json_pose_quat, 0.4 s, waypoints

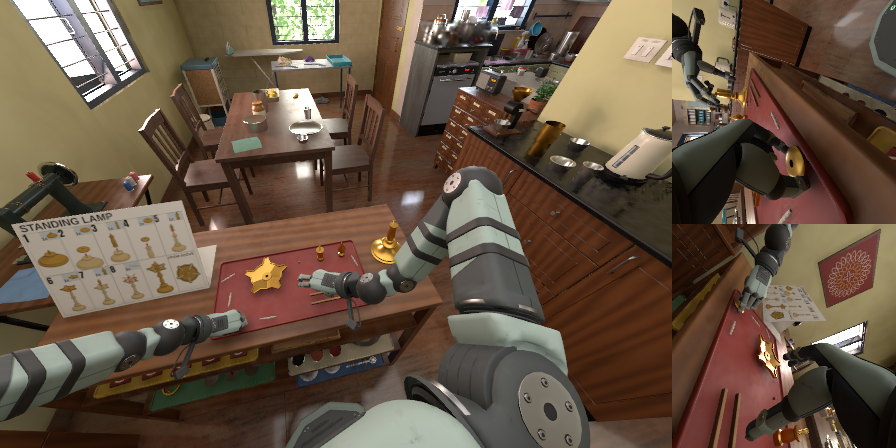R 433 -133 950, 41 9 -91, 62 70 35, 81, tips 12 -10 103, 20 89 104, 6 90 105, -8 34 55. L 481 108 867, 42 -6 -91, 18 98 1, 23, tips 13 -11 105, 12 -58 106, 5 -36 61, -9 -34 54. Base. Head -27 46. Camera 126 -38 1548, 62 -32 -72, -46 -89 0
{"right": {"position": [0.433, -0.133, 0.950], "rotation": [0.175, 0.369, 0.905, 0.123], "gripper": 0.081, "thumb": [0.012, -0.010, 0.103], "index": [0.020, 0.089, 0.104], "middle": [0.006, 0.090, 0.105], "ring": [-0.008, 0.034, 0.055]}, "left": {"position": [0.481, 0.108, 0.867], "rotation": [0.217, 0.091, 0.972, -0.013], "gripper": 0.023, "thumb": [0.013, -0.011, 0.105], "index": [0.012, -0.058, 0.106], "middle": [0.005, -0.036, 0.061], "ring": [-0.009, -0.034, 0.054]}, "base": [0.000, 0.000, 0.000], "head": [-0.479, 0.799]}

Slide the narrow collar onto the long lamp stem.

{"right": {"position": [0.434, -0.134, 0.950], "index": [0.020, 0.090, 0.104], "middle": [0.005, 0.090, 0.105]}, "left": {"position": [0.480, 0.111, 0.879], "rotation": [0.215, 0.092, 0.972, -0.008], "gripper": 0.008, "thumb": [0.013, -0.024, 0.103], "index": [0.015, -0.045, 0.102], "middle": [0.005, -0.036, 0.057], "ring": [-0.009, -0.034, 0.051]}}
